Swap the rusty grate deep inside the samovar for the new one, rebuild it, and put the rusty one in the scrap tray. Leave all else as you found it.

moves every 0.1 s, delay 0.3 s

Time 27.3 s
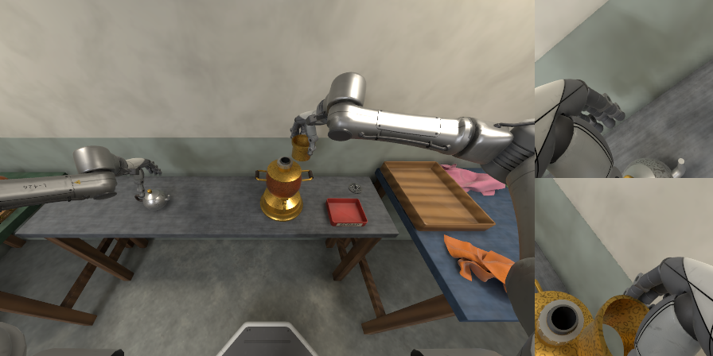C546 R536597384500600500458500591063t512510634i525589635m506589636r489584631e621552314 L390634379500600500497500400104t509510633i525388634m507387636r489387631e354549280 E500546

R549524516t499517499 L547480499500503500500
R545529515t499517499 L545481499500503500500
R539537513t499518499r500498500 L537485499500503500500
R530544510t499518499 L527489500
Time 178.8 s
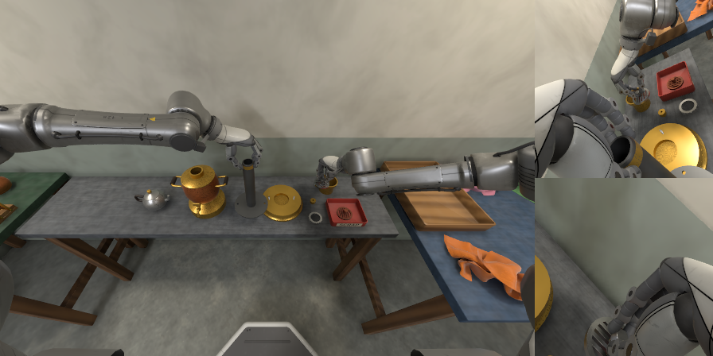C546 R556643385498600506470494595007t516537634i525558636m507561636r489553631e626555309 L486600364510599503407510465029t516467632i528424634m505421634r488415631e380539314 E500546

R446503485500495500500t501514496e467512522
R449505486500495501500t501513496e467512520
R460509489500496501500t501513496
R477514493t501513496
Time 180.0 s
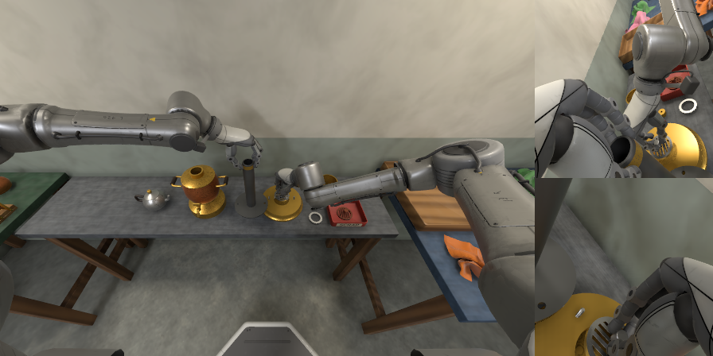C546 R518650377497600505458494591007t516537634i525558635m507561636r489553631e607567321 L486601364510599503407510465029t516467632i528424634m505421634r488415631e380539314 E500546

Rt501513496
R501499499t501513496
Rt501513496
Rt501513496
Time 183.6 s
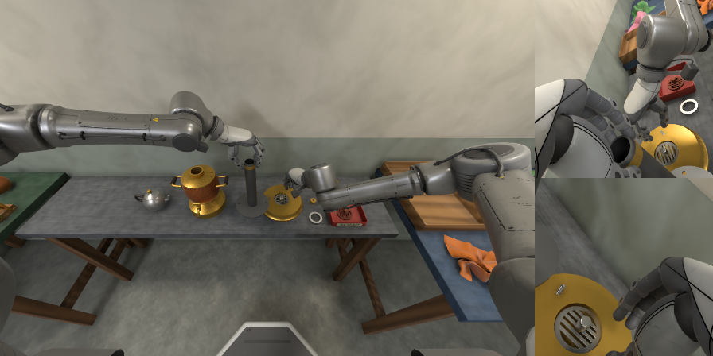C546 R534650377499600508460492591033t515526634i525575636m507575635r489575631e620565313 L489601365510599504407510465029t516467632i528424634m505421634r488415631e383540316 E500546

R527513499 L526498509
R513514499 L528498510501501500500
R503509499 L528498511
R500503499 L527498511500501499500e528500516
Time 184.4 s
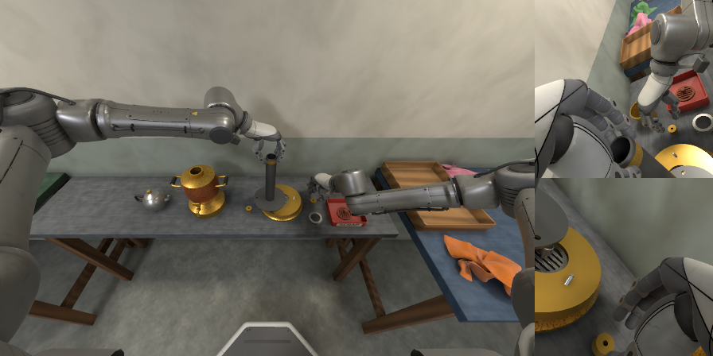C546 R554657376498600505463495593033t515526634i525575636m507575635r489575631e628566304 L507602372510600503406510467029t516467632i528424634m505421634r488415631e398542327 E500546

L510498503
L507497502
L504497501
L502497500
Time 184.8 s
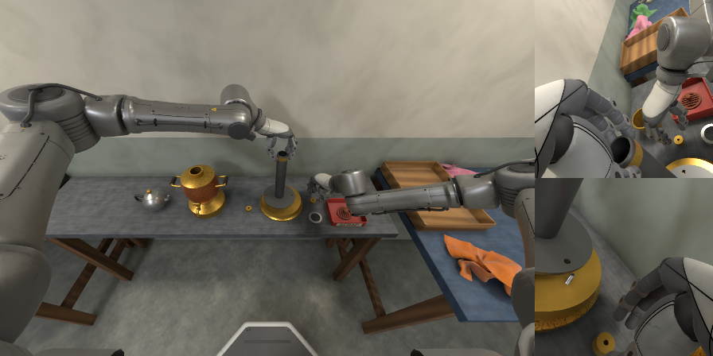C546 R554657376498600505463495593033t515526634i525575636m507575635r489575631e628566305 L516602376509600503406510468029t516467632i528424634m505421634r488415631e408543331 E500546

hold
hold
hold
L499497498
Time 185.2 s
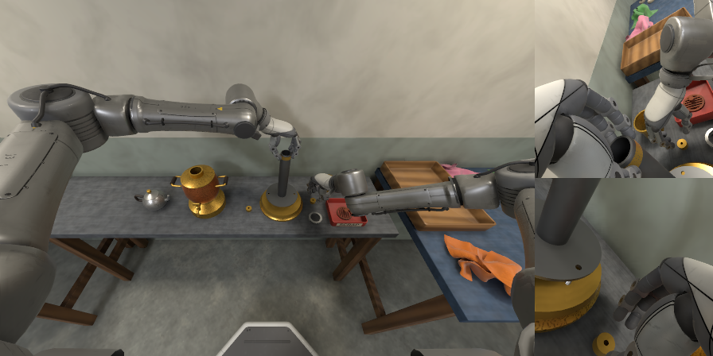C546 R554657376498600505463495593033t515526634i525575636m507575635r489575631e628566305 L518602377510599503406510468029t516467632i528424634m505421634r488415631e409543332 E500546

R499498499
R498498499 L498497498
hold
hold
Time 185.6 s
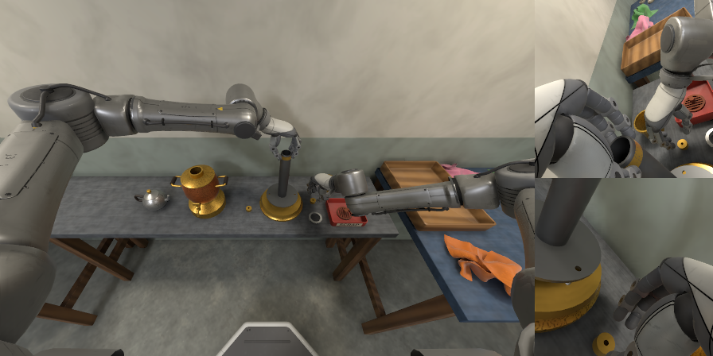C546 R554657376498600505463495593033t515526634i525575636m507575635r489575631e628566305 L518602377510599503406510468029t516467632i528424634m505421634r488415631e409543332 E500546

hold
L499497498
L499499498500501500500
L499501498
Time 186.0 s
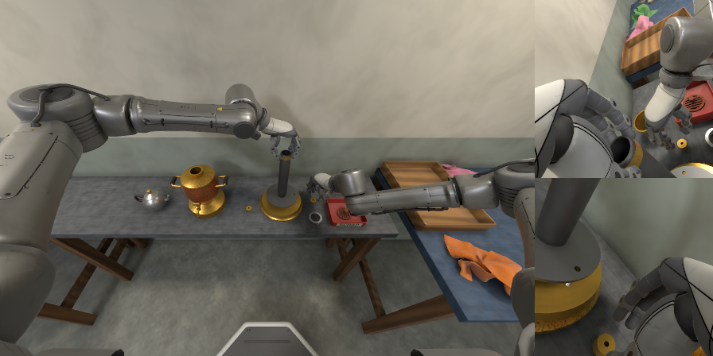C546 R554657376498600505463495593033t515526634i525575636m507575635r489575631e628566305 L518602377510599503406510468029t516467632i528424634m505421634r488415631e409543332 E500546

L499502499
L499502499
L499502499
L499503498
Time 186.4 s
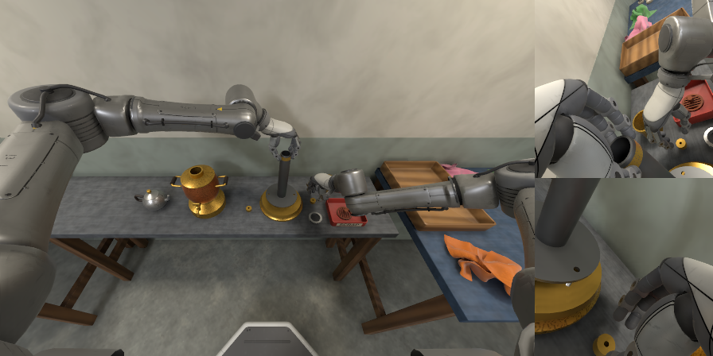C546 R554657376498600505463495593033t515526634i525575636m507575635r489575631e628566305 L518603377510600503405510469029t516467632i528424634m505421634r488415631e409544332 E500546

L499503498
L499503498
L499502498501500499500
L498502498
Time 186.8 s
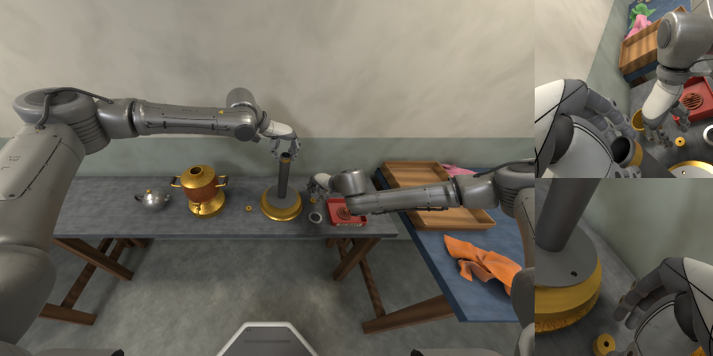C546 R554657376498600505463495593033t515526634i525575636m507575635r489575631e628566305 L518605377509600503405510469029t516467632i528424634m505421634r488415631e409545332 E500546

L498502497
L498502497
L498502497501500499500
L498501497
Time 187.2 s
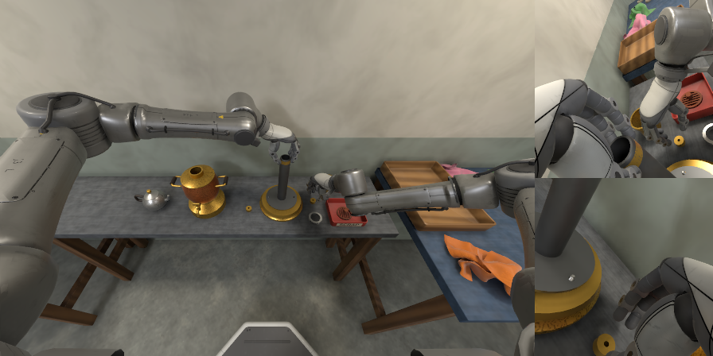C546 R554657376498600505463495593033t515526634i525575636m507575635r489575631e628566305 L518607377510599503406511469029t516467632i528424634m505421634r488415631e409547332 E500546

L498500498
hold
hold
hold
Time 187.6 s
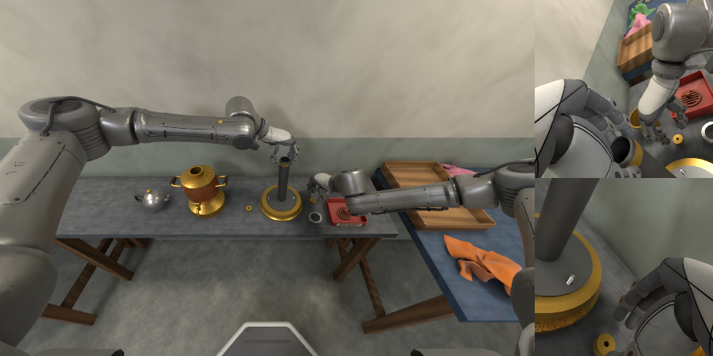C546 R554657376498600505463495593033t515526634i525575636m507575635r489575631e628566305 L517609376511599504406512469029t516467632i528424634m505421634r488415631e408549331 E500546

L499499498t502488497i499505499m500505499
Lt500500501i500501500m500501500
Lt500501500i500499500m500499500r500499500
R499499499 L499499499500499500500
Lt500500499i500499500m500499500r500498500
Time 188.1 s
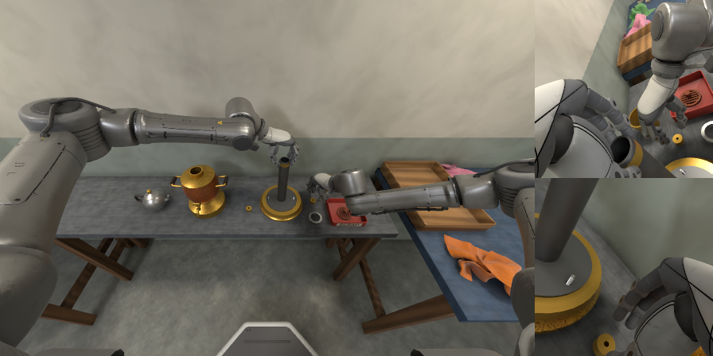C546 R554657376498600505463495593033t515526634i525575636m507575635r489575631e628566305 L517609376511599504406512469030t516468633i528423635m505420635r488415631e408549332 E500546

L499498499i500499500m500499500r500498500
L499491498t499505500i500495500m500495500r500495500
L498481498t498513500i499492500m501493500r500494500
L491470496500498500500t498513501i498493500m501495500r500496500e492479496
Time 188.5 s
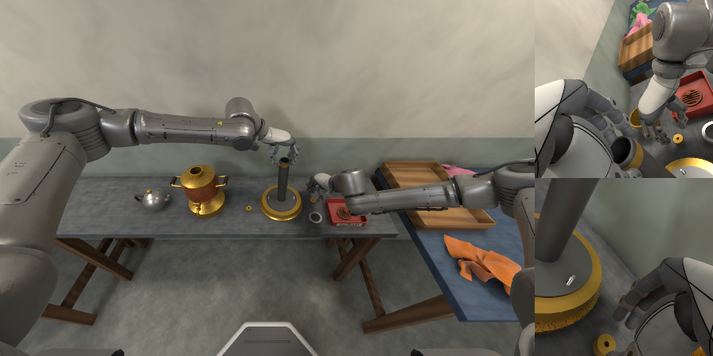C546 R554657377498600505463495593033t515526634i525575636m507575635r489575631e628566305 L517609376511599504406512468033t515470633i528422635m505419635r488413631e408549332 E500546

L481467493500494500500t499508501i498497500r500499500
L465482489499488501500i498501501m501501501r500501500
L453506485498483501500m500502501r500502500
L448523485498480501500m500503500r500503500
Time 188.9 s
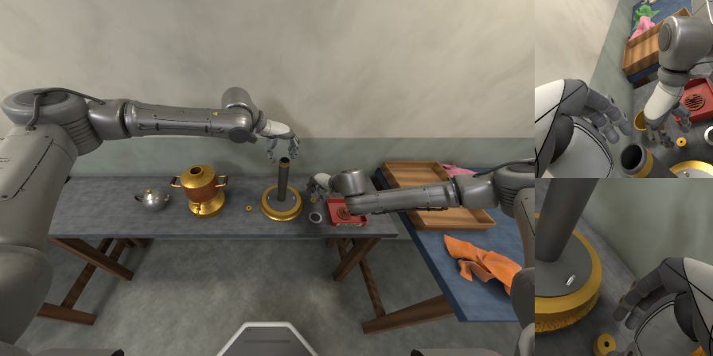C546 R554657376498600505463495593033t515526634i525575636m507575635r489575631e628566305 L514599375511599505407512465053t513482633i526414635m506413635r488408631e403542330 E500546

L451531485499480501500t500501500m500502500r500503500
L458539487499480501500r500503500
L467546489498481501500r500503500
L478552492498482502500r500503500
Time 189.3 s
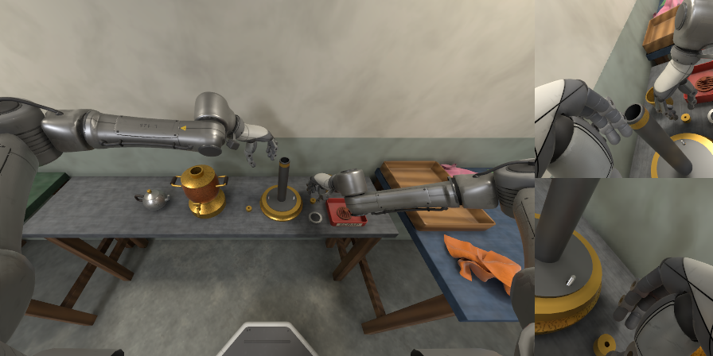C546 R554657377498600505463495593033t515526634i525575636m507575635r489575631e628566305 L494605370508600506419510442051t513482634i525416636m506415635r488411631e387548321 E500546

L487556495499483502500
L494559497499485501500e508551494
L498559498499486501500e513549495
L501556499500486501500e516547495
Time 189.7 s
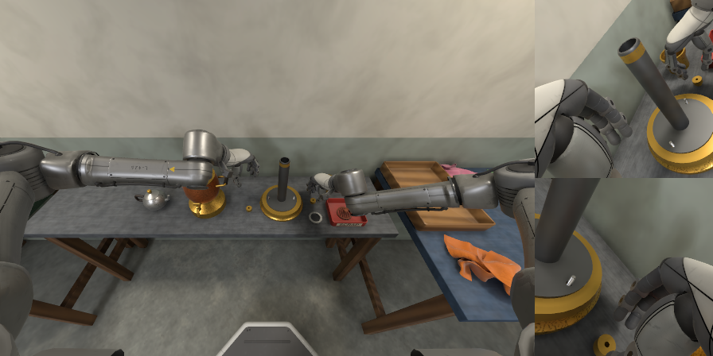C546 R554657377498600505463495593033t515526634i525575636m507575635r489575631e628566305 L484626368505600505437507422051t513483634i525416636m506415635r488414631e382567315 E500546

L501552499500487501500
L501541499500491501500
L500528499500494501500
L500513499
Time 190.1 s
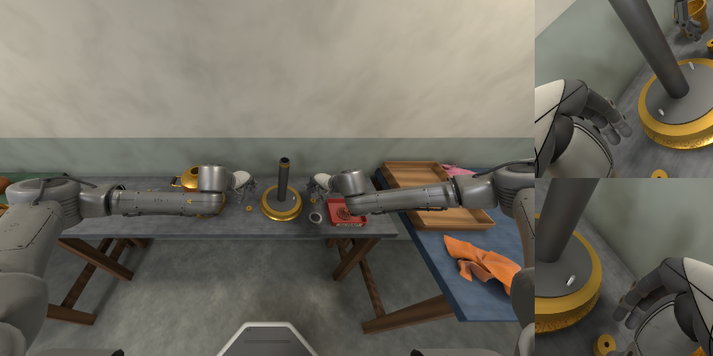C546 R554657377498600505463495593033t515526634i525575636m507575635r489575631e628566305 L483649367503600505454506411051t513483634i525416636m506415635r488414631e387586312 E500546

hold
hold
L500499499
hold
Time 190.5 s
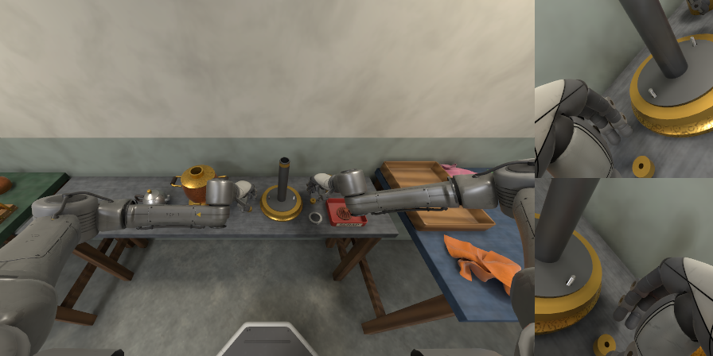C546 R554657377498600505463495593033t515526634i525575636m507575635r489575631e628566305 L483657367502600504459505409051t513483634i525416636m506415635r488414631e389592310 E500546

hold
L500499500
hold
L500499500
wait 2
R500504499t500499500i500501500m500501500r500502500 L500504499500499500500t500499501i500502500m500502500r500502500
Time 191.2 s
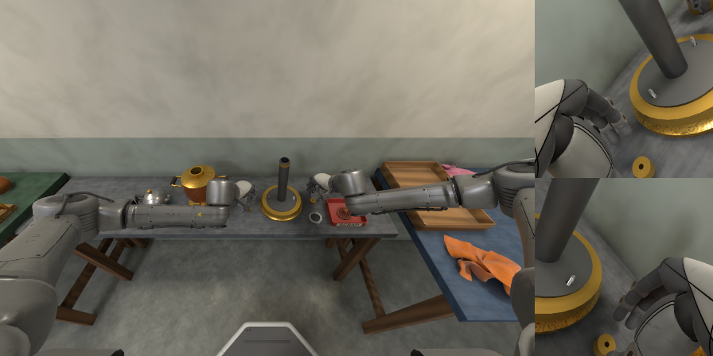C546 R554657377498600505463495593033t515526634i525575636m507575635r489575631e628566305 L483657368502600505459505409051t513483634i525416636m506415635r488414631e390592310 E500546

R500509499 L500509499t501496501i500506500m500505500r500505500
R499515499499500500500 L500515498t501495500m500505500
R499516499 L500517498t501495500i500506500m500505500r500505500
R499515499 L499516498t501495500m500504500r500505500
R500512499 L499511499t501496500m500503500e504505499
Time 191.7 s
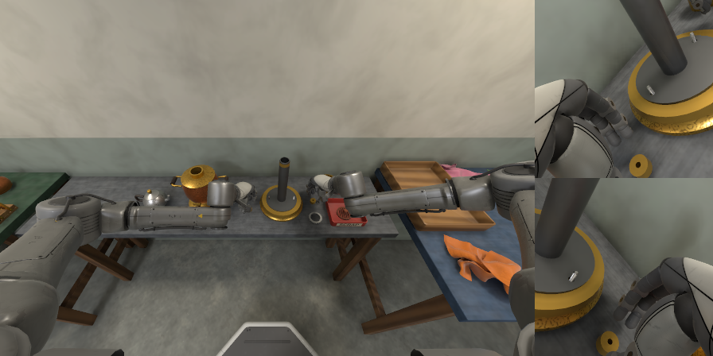C546 R554661377498600505463495593035t514525634i525576636m507576635r489577631e627569305 L483660368502600504460505409044t513480634i525421636m506420635r488418631e390595310 E500546

R500506499 L500506499t500494499i500504499m500502499e503501501
Lt500499500i500501500m500501500
hold
Lt500501500i500498500
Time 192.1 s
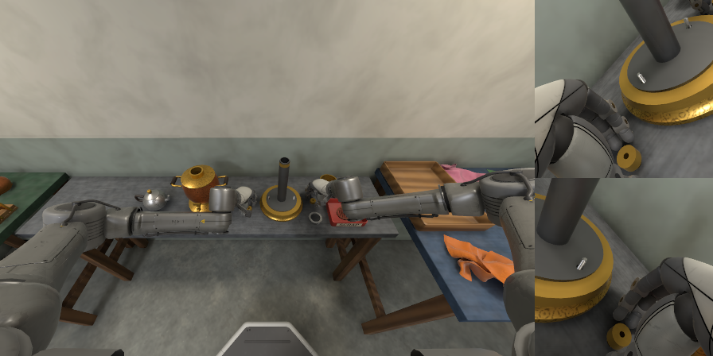C546 R554666377498600504463496593035t514525634i525576636m507576635r489577631e626573305 L483666367502600504460505409034t514475634i525425636m506424635r489423631e391597308 E500546

Rt500502500i500498500m500499500r500499500 Lt500499500i500502500m500501500r500501500
Rt501505500i500494500m500496500r500496500 Lt501495500i500506500m500505500r500505500
Li500505500m500505500
Rt501504500i500494500m500496500r500496500 Lt501495500i500506500m500505500r500505500
Rt501503500i500494500m500496500r500496500 Lt501496500i500506500m500505500r500505500
Rt501503500i500494499m500496500r500496500 Lt501496500m500505500r500505500
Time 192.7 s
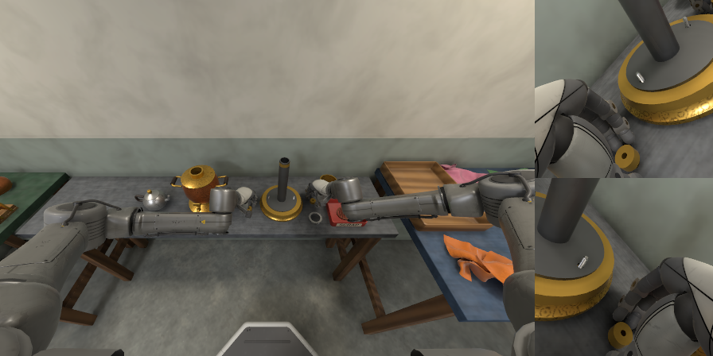C546 R554666377498600504463495593031t515527634i525574636m507575635r489576631e626573305 L483666367502600505460505409031t515473634i525427636m506426635r489425631e392598309 E500546

Rt500503500i500494499m500496500r500496500 Lt501496500i500506500m500505500r500505500
Rt500499500i500499500m500496500r500496500 Lt500498499i500502499m500501499r500505500
Rm500496500r500496500 Lt501492497i499505498m500502498r500506500
Rt500501500i499499500m500501500r500495500 Lt501485495i499507497m500503498
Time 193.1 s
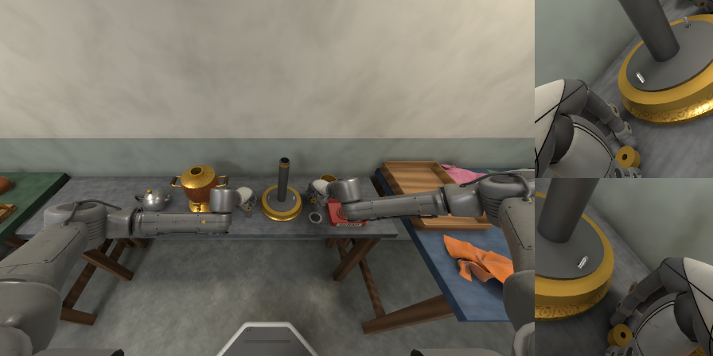C546 R554666377498600504463495593021t515531634i525567636m507569635r489570631e626573305 L483666367502600505460505409019t515468634i525434636m506432636r489432631e391597309 E500546

Rt501509498i499495498m500500499r500495500 Lt501484495i499508497
Rt501514497i499493498m500499499 Lt501486496m500504498
R500498499t501511497i499494498 L500498499t501487496m500505498
R500493499t501510497i499494498m500497499 L499492499t501487496
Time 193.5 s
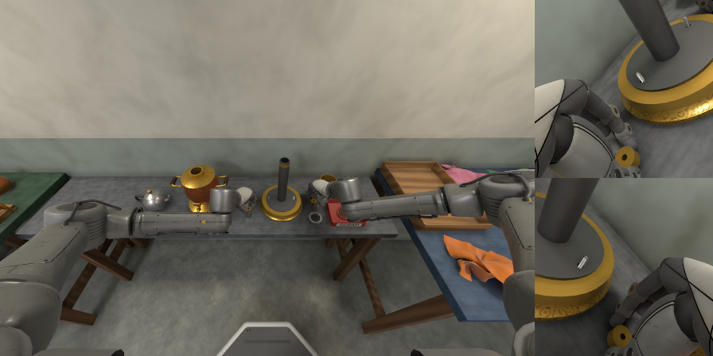C546 R554666377498600504463495593020t515530634i525566636m507567635r489564631e626573305 L483666367502600504460505409016t516466633i525435635m506432635r489439631e392598309 E500546

R499485499t500509498i499493498m500496499 L499484500t501486497
R499474499t500509498e502480504 L501472500t501487497
R496466499t500509498e501474506 L504464502t501486497
R484466500t501511497e494477511 L516466508t501486496
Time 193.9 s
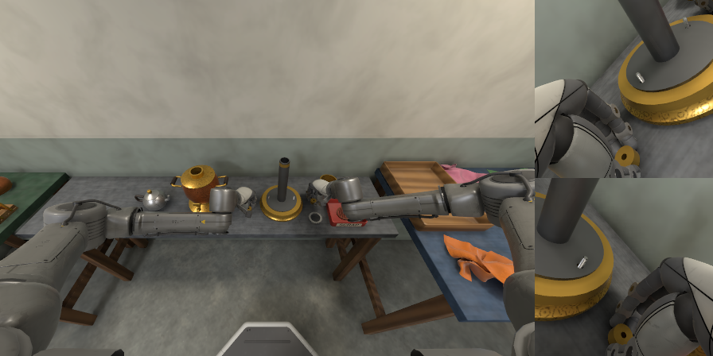C546 R554666376498600504463495593017t516533634i525566636m507568635r489562631e626572305 L483665367502600504460505409016t516466633i526435635m507432635r489439631e391597309 E500546

R471473499t501512496i498493497e486486516 L529476515t501486496
R463485499t501514496i498492497m500496498e479495520 L536488519t501486496
R463495499t501514496i498491497e477504519 L536495519t501486496
R470499499t501514496e479506516 L528498514t501486496
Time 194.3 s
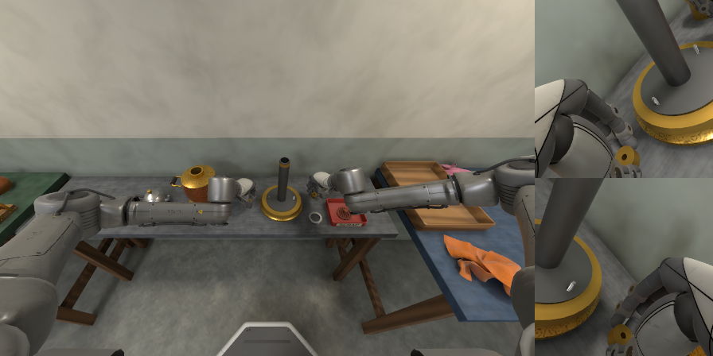C546 R550653377498600505463495593017t516533634i525565635m507567635r489562631e626563309 L488652370502600505459505409016t516466634i526435635m507432635r489439631e395590316 E500546

R480499498t501514496 L518499509t501486496
R490499498t500514496 L508499503t501486496
Rt500514496i499491497 L503499500t501486496
Rt500514496 L500499499t501486496
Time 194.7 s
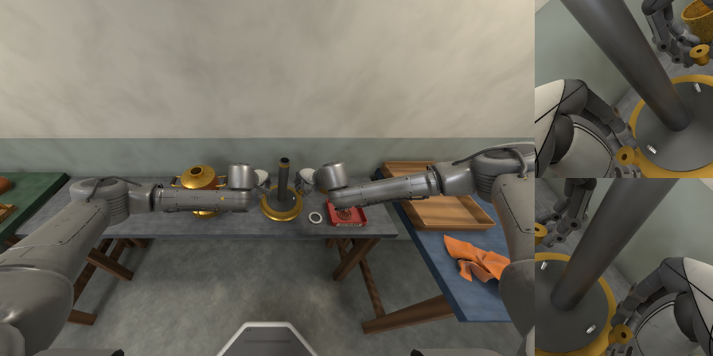C546 R537651377499600504463496593017t516534634i525565635m507567635r489562631e618564314 L501650376502600504460504409016t516466634i526435635m507432635r489439631e406590321 E500546

Rt500514496m500495498 Lt501486496
Rt500514496 Lt501486496
Rt500514496 Lt501486496
R498499499t500514496 L500499499t501486496
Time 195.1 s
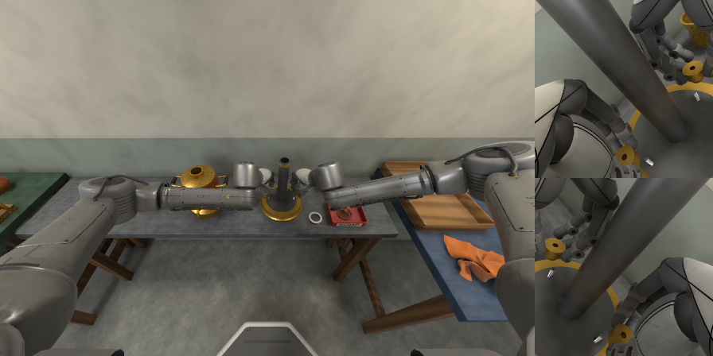C546 R535651377498600504463495593017t516534634i525565635m507567635r489562631e618564315 L502650377502600504460505409016t516466634i526435635m507432635r489439631e407590322 E500546

R497500499t500513496 L502500499t501486496
R495500499501500500500t500513496 L505501500499500500500t501486496
R495501499t500513496 L505502500t501486496
R495501499t500514496 L505502500499500501500t501486496
R495501499t500514496 L504502499t501486496
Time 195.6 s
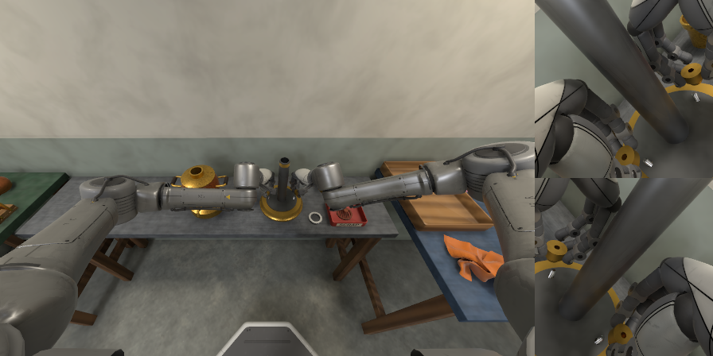C546 R534651377498600505463495593017t516534634i525565635m507567635r489562631e617565315 L503651377502600504460504409016t516466634i526435635m507432635r489439631e408591322 E500546

R495502499t500513496 L503503499t501486496
R497503499t500513496 L501504499t501486496
R498504499t500513496 L500505499t501486496
R499504499t500513496 L499505499t501486496
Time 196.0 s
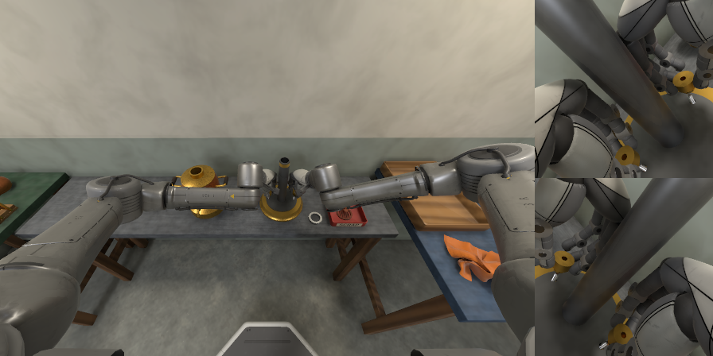C546 R532652377498600505463495593017t516534634i525565635m507567635r489562631e616566315 L505652377501600503460503409016t516466634i526435635m507432635r489439631e410591323 E500546

R500504499t500513496 L499505499t501486496
R500503499t500513496 L500504499t501486496i498508498
R499504499t500513496 L500504499t501486496
R499504499t500513496 L500505499t501486496
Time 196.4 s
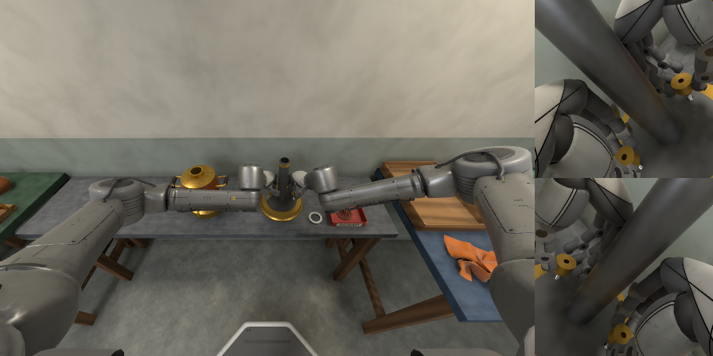C546 R532654377498600505463495593017t516534634i525565635m507567635r489562631e615568315 L505655378501600503460503409016t516466634i526435635m507432635r489439631e411593322 E500546

R500504500t500513496 L499504499t501486495
R500504500t499513496 Lt501486495
R499503499t499513496 Lt501486495m500504499
R499501499t499513496 Lt501486496
